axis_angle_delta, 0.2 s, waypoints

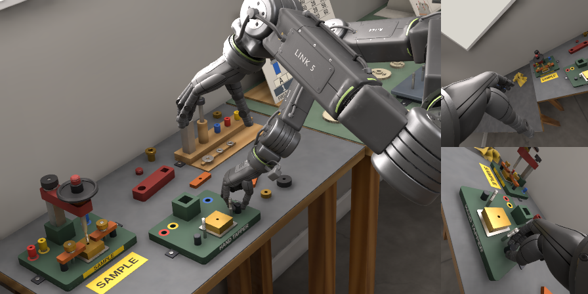R 524 -67 39, 3 0 -100, 99 13 3, 8, tips 13 29 104, 20 50 105, 6 50 105, -9 35 47, -18 35 43. L 441 311 472, 0 0 -100, -100 0 0, 81, tips 13 10 103, 18 -89 104, 3 -90 105, -11 -90 102, -24 -88 86. Base. Camera 135 1287 1010, 26 -83 -50, -96 -26 -7

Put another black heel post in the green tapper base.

right position: 0.0 0.0 -0.2; gripper: 0.0; thumb: 0.0 0.2 -0.1; index: 0.0 0.0 -0.1; middle: 0.0 0.0 -0.1; ring: 0.0 0.0 0.0; little: 0.0 0.0 0.0
left position: 0.0 0.0 0.0
base: 0.0 0.0 0.0
